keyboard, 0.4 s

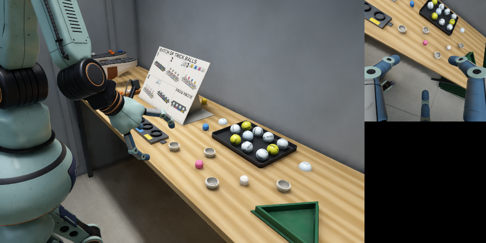R -82 376 652, 50 76 41, 62 2 -79, 108, tips 0 -65 146, 53 31 147, -53 31 147. Base. Camera 585, 0 46 89, 100 0 0

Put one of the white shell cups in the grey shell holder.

> d71 f61 w13 k11 q2 j2 x31 thumb 0 11 0 index -12 -7 0 middle 12 -7 0
